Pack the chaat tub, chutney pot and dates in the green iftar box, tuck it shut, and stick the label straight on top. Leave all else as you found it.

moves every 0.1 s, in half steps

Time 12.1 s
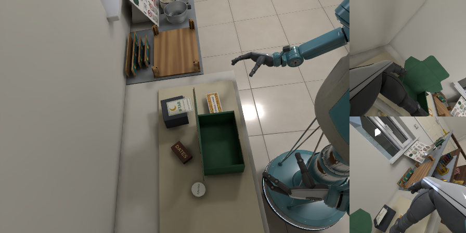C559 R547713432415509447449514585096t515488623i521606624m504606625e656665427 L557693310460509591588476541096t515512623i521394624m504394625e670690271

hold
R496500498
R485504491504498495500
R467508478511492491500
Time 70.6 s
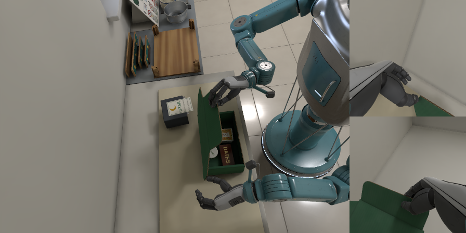C559 R510678364427544447449414499000t517544623i523557627m505555625e549686462 L495698298434550556565500576040t515481625i521426625m504426625e608705296

R509540499501502537500t497509497i497483493m500493497e513530502 Lt501499500
R506538499501502537500e513528499
R506536499500502538500e512526497
R506536499500500538500e511522495
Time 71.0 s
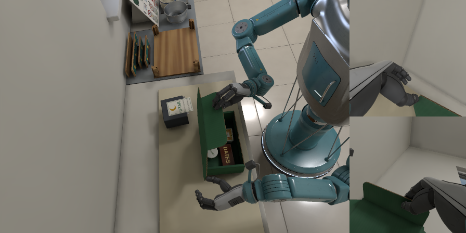C559 R513682364418522448474403500000t516543624i521555626m504555625e552691462 L494698298434550556565500576040t515481625i521426625m504426625e608705296

R506534499500500535500e509518492
R503530498501500528500t500508497i500488496m500495498
R502524496501500516500t500503499i500496499m500498499 Lt501499499
R502520492t501500500i500501500m500501500
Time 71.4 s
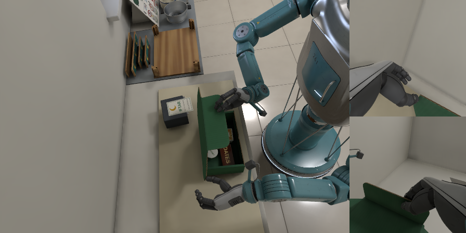C559 R514686364415507447491400501000t515542624i521556626m504556626e553694461 L494698299434550556565500576040t515481624i521426625m504426625e608705296

R500516488502502496500t500499500i499502500
R501514486503502493500t501500500i500499500m500499500
R500512488502500492500t500499500i500499499m500498499
R498514492501500490500t500498500i500500499m500499499 Lt501499500
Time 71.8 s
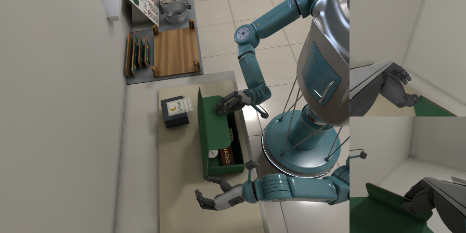C559 R515688362416511447487401500002t516541624i521559627m504559627e554696459 L494698298434550556565500576040t515481624i521426625m504426625e608705296

R496516493502500487500t500491500i499507499m501505498
R499518494502500485500t500496500i500501499m501500498
R497522495502500480500t500492500i500505498m501504498
R493524497501502476500i500501498m500500498
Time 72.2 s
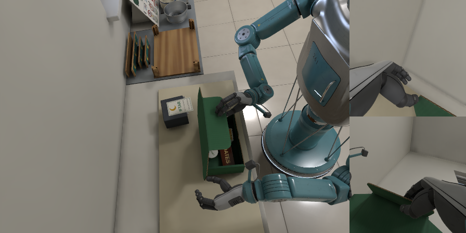C559 R515692361417520447477403500016t515534624i521564625m505566625e555697459 L494698298434550556565500576040t515481624i521426625m504426625e608705296

R492526498502502468500t500490500i500508498m500506498e500502500
R494528499502500466500t500491500i500508499m500505498
R509524499503500470500t500493501i501506501
R528516499501500476500i500501502 Lt501498500
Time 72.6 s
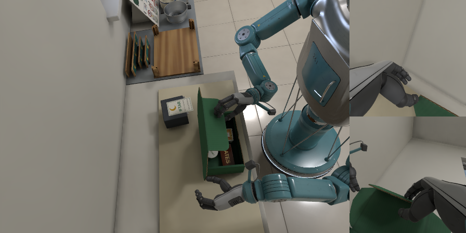C559 R517696361423536447458409499036t515524624i521573625m505579625e555698459 L494698298434550556565500576040t515481624i521426625m504426625e608706296

R549500500502500485500i500498501m499493499 Lt501498501
R564484501m499491499e505508490
R565476502i500499500m499491499e505504485
R553476505499502498500t500499500m500493500e506504487 Lt500499500
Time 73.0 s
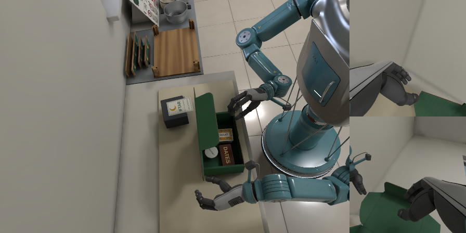C559 R529693361425540447453412499032t515524625i521570625m504570624e556700458 L494698298434550556565500576039t516479625i521426625m504426625e608706296

R522486520492506491500m500499501e507508500 Lt499501499
R494498536483510484500i500501500m500502501e508514516
R478504549477512479500e510518527
R478502551475514478500t500499500m500502501e511518526 Lt500501500
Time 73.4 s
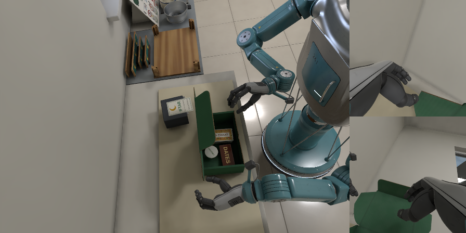C559 R529692369426543447444418513033t515523625i521571625m504571625e558702460 L494698298434550556565500576040t515481624i521426625m504426625e608706296

R481504549474514476500i500501500
R482504547475514475500t500498500m500501500
R482504547476514477500t500499500i500501500
R482504547475514478500t500499500i500501500m500501500
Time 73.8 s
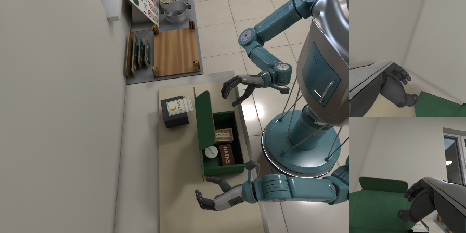C559 R525693379429545446433433532036t515521625i521572625m504572625e561706465 L494698298434550556565500576040t515481624i521426625m504426625e608706296

R478504549474514476500e509512523
R472506550475514475500t500499500i500501500m500501500e507506526
R460508550476514477500e508506528
R451508554476514477500t500499500i500501500m500501500e510506531
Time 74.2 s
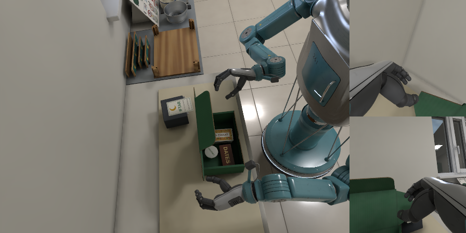C559 R518694389432548445427453550037t515521625i521573625m504573625e563708471 L494698298434550556565500576040t515481624i521426625m504426625e608705296

R439510557475514475500t500499500e507502534
R430510557475514475500e505496535
R424512556476514477500e501494532
R425512553475514478500e500494526
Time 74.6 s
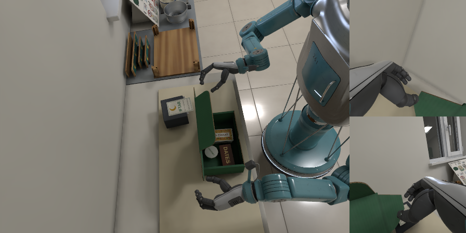C559 R504696401435550443426476563038t515520625i521574625m504573625e564708478 L494698298434550556565500576040t515481624i521426625m504426625e608705296

R428512547474514476500e498494515
R435510540476514477500e496492505
R458506519481512481500
R478502499487508487500
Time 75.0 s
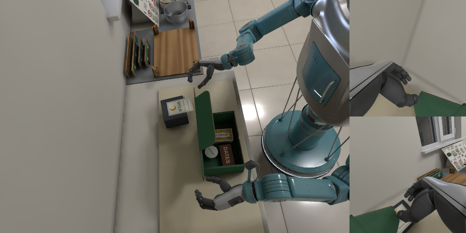C559 R493698407437550440430498572038t515520625i521574625m504573625e564707479 L494698298434550556565500576040t515481624i521426625m504426625e608705296

R493500493
R498500497
R500500500500500500500
hold
hold
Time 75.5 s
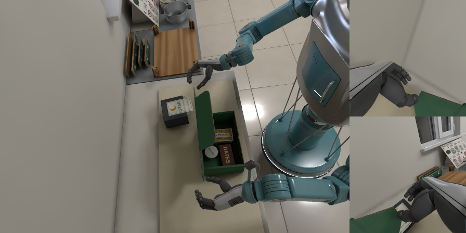C559 R492698406437550440431500572038t515520625i521574625m504573625e563707477 L494698298434550556565500576040t515481624i521426625m504426625e608705296

R498502482 L501500516
R498502466t500502500i500498500m500498500 L499500533t500497500i500502500m500502500
R499500456t501505499 L498502543m500501500
R502500457t500503500i500498500 L498502543t500493499i500504499m500502499
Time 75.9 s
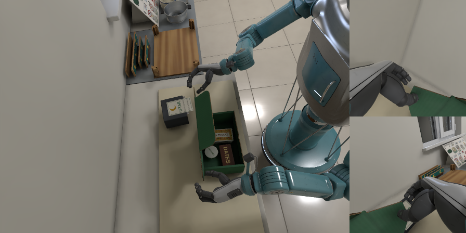C559 R492698399438550440431500572034t515523624i521572625m504572625e562707472 L494698305434550556565500576036t515479624i521427625m504427625e608707298

R503500463t500502500e492494468 L503500538t500496500i500504500m500504500
R504500472t500505499i500496499m500498499 L504498530t500499500i500501500m500501500
R502500485t500501500i500499500m500499500 L503500517t500496499i500503500m500502500
Rt500505499i500497500m500498500 Lt500501500i500499500m500499500
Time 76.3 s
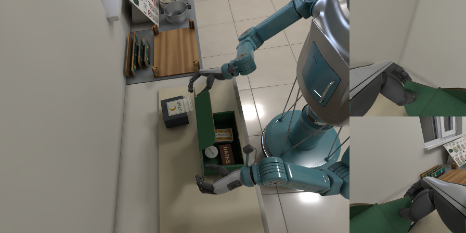C559 R492699394437550440431500572029t515526624i521570625m504570625e561706467 L495698310434550556565500576029t515474624i521431625m504429625e607709300

Rt500498501i500500501 L500500500t500497500i500502500m500501500
R500500500t500502500i500498500 Lt500501501i500501501
Rt500500501i500498500m500498500 Lt500497501i500504501m500504501
Rt500504500i500494500m500495500 Lt500497500i500504500
Rt500504500 Lt500495500i500507500m500505500
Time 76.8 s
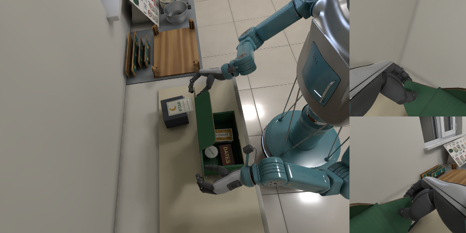C559 R492698394437550440431500572025t515527625i521567625m504568625e561706467 L495698310434550556565500576025t515473624i521433626m504432626e607709300

Rt500505500i500495500m500495500 Lt500495500i500507500m500506500
Rt500504500i500494500m500495500 Li500506500m500506500
Rt500504500i500494500m500495500 Lt500496500i500507500m500505500
Rt500505500i500494500m500495500 Lt500496500i500507500m500506500
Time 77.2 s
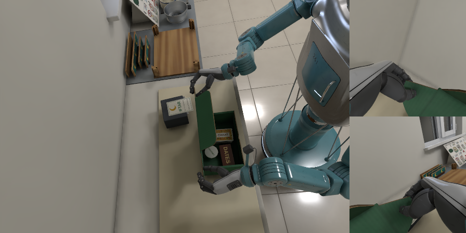C559 R492699394437550440431500572014t515532625i521560626m504562625e561706467 L495698310434550556565500576013t516468625i521441626m504438626e607709300

Rt499500500i500494500m501500500 Lt499500500i500505500m500506500
Rt500504499i500497499m500499499 Li500501499m500506500
R500500500t501508497i500495498m500498499 Lt500497499i500504499m500501499
Rt502513496i499494497m500496499 Lt501491498i500506498m500501498
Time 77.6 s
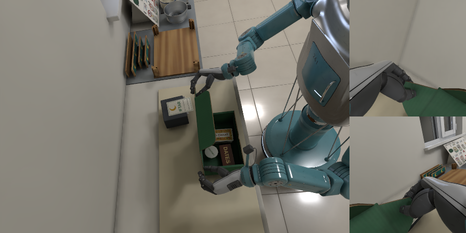C559 R493698394438550440431500572010t515533624i521556625m504560625e561706467 L495698310434550556565500576010t515469625i521444626m504443626e607709300

Lt501487497i499508498m500502498
Rt502511497i500495498m500496499 Lt502486496i499509497m500504498
R500500500500502500500 L503500501
R512500497500504500500 L514502503500496500500
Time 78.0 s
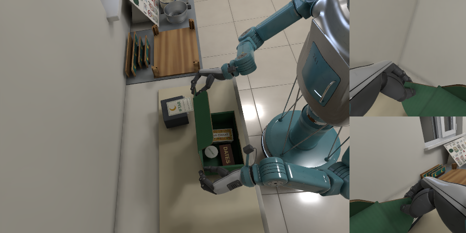C559 R493698394438550440431500572005t515537624i521554624m504558625e561706467 L495698310434550556565500576004t515466624i521448625m504444625e607709300

R529500494500508500500t501510497i499496499m500496498 L526502508500494500500m500503499
R539500488498510501500 L536502513500492500500
R542502481498512501500 L540502520500488500500
R543504471499516503500t503507498i500495499m501494498 L542504530501484502500m500505498
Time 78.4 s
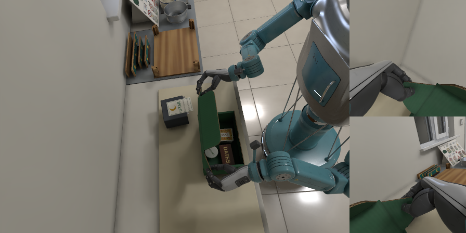C559 R499699393433550444436500577001t514540623i520554625m504560625e563709462 L502699312431550552560500580001t515462623i521449625m504443625e612713301

R546506460499518503500e508504441 L542506542502482503500
R542508450498518501500t503504499i500493497m501493497e510500433 L539508551502482503500
R535508446497518502500e513496429 L530510557502482503500
R528512443498516504500m500498499e508488434 L524512558503484505500t501494498i499509497m500502499
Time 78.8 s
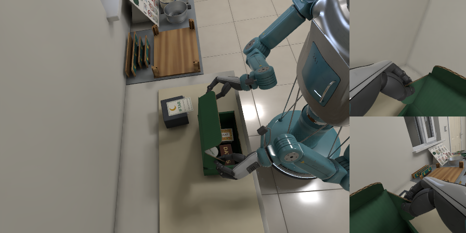C559 R507700385426548453447500585000t516540623i521555625m505555623e566709450 L509700321423548543549500587000t516461623i521447626m504447624e616721310

R521512447498514504500e500480443 L516514553503486505500
R511510465t500507498i499492498m500501501e498484466 L507510538
R504506479498500501500i499490497 L500508523502500499500t498493498i499512496
R500506488500496500500
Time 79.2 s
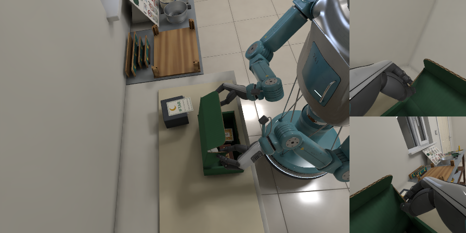C559 R510701379421545459454500589004t518539624i521560627m504557625e566706442 L512701326419545537541501591003t518463624i521442627m504446624e617725317

Rt498506498m500498499
L495506510
R501508490 L499510510t496492497
R517520490498494501500e500504507 L513522513502504503500
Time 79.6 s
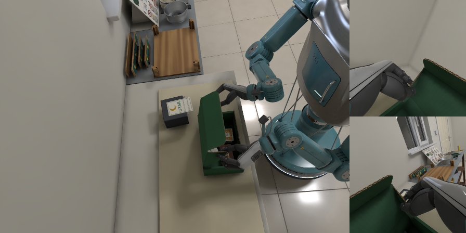C559 R510701379420545459454500589004t518539624i521560626m504557625e566706442 L512701326419545537541500591004t517463624i522442627m504446624e618725318

R531536490497494507500e499506514 L529536513504504507500
R537546491494494509500t497507498e503512520 L536548513506506510500
R533554496492492510500e512522523 L534554510506508510500
R530556503493490511500e526538531 L530558503507512512500
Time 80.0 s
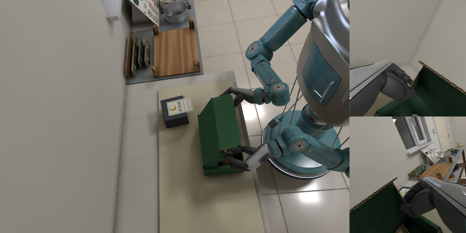C559 R517708379418537456453500588005t516538624i521560627m504556624e567709446 L519708327416538538542501591004t514464623i522442628m504447624e631729320

R524558509493488511500e538546538 L526558496507514512500t500492498i498514494
R519556512493486511500e542548545 L521558492509516511500
R516548514494486509500e537540545 L515550491508514509500
R507530507498490504500t502508497i499489496e522522529 L509530492
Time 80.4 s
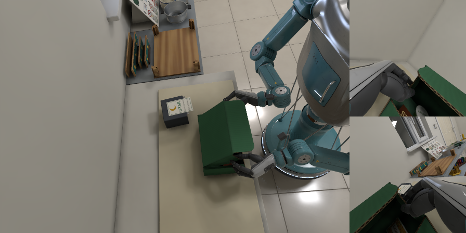C559 R522718381419528449447500585004t513538624i521557626m504556624e574718454 L524718325416528547549500587004t513465624i521444626m504446624e645728318

R503512501
L499504503500504500500
Lt503491498i500512496
hold
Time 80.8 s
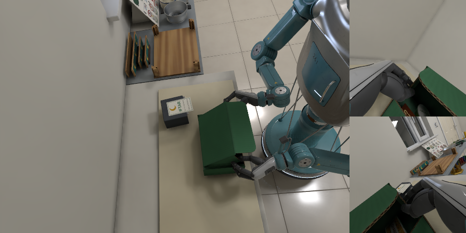C559 R522719382419527448446500584003t514538623i521557626m504556624e575719455 L525719325417527548550500587004t513464624i521445626m504446624e646728317

Rt503507498
Rt501503499i500495499m500499500
Rt499500500i500501500m500501500
Rt499499500
Rt500498500i500501500m500502500
R499504498t500498500i500501500m500503500
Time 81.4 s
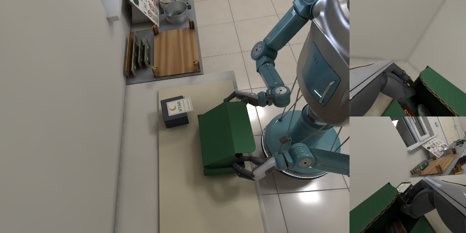C559 R523719381420528447445500584007t514536624i521559626m504557624e575719455 L525719324417527548550500587004t515464624i522445626m504446624e646728317

Rt500497500i500502499m500504500
Rt500497500i499503499
Rt500498500i499503499
hold
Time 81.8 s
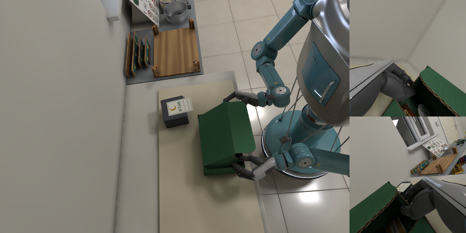C559 R523719381420528447445500583014t514533624i521563625m504561624e575719455 L525719324417527548550500587004t515464624i522445626m504446624e646728317

hold
R513498502i500499500
R533498501e529520498
R546500502502496499500t501497500i501502500m500502500e543530504
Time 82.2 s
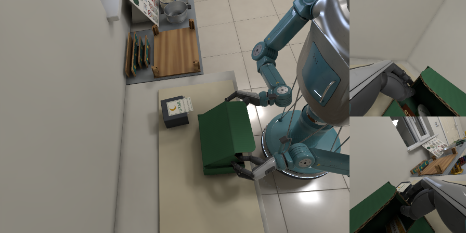C559 R526719381420528447445500583014t514533624i520563625m504561624e578721455 L525719324417527548550500587003t515464624i522445626m504446624e646728317

R545498505505490497500t501498500i501501500e542528514
R529490520509484495500t501494501i501504500m500505501e520516537
R509478537514478492500t501497501i500501500m500503501
R495466550517472490500t500494501i500505500m500506501e485494575 Lt503492497
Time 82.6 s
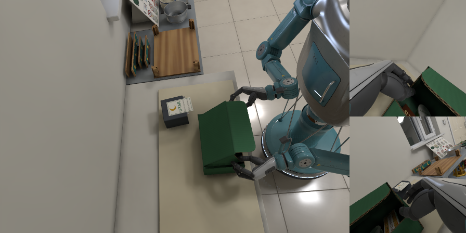C559 R532717385427534441436498577022t515529624i521567625m504565625e582724462 L525719324417527548550500586003t515464624i522445626m504446624e646728317

R488454557519470488500t500498500i500501500m500502500e488490576
R488444552519472488500t500494500i500504500m500505500e478480563
R486436539520474490500t500498500i500501500m500502500e462468545
R487434517518474491500t500495500i500504500m500505500e452462520
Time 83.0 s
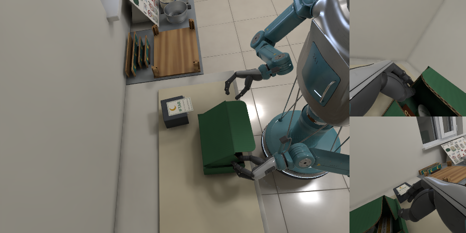C559 R530707395444549433421494562031t515524625i521570625m504570625e577720475 L525719325417527548550500586003t516464624i522445626m504447624e646728317

R486436497515474491500t500499500i500502500m500502500e450462498
R489438479514474489500t500495500i500505500m500505500e449460478
R490440461513474490500t500498500i500503500m500502500e448458462
R491448447514472492500t500495500i500505500m500504500
